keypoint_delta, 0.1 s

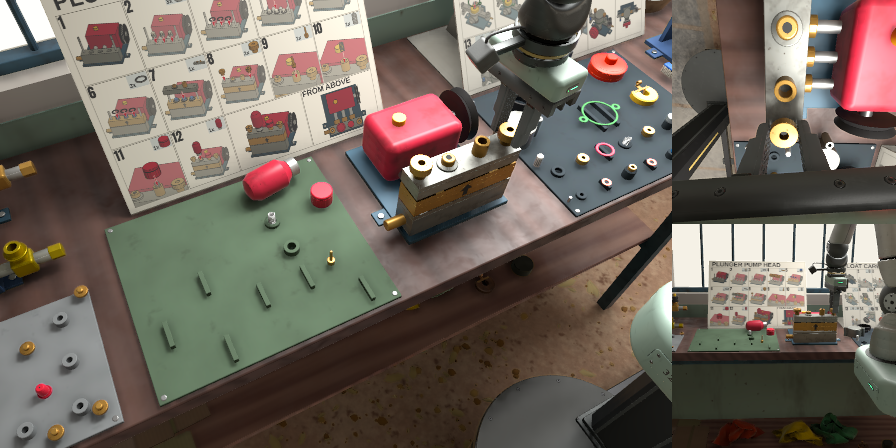R 233 494 521, 0 100 0, -55 0 84, 27. Camera 621, 1 80 60, 100 -1 0

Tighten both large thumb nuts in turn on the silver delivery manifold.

R500500500495500507505500492
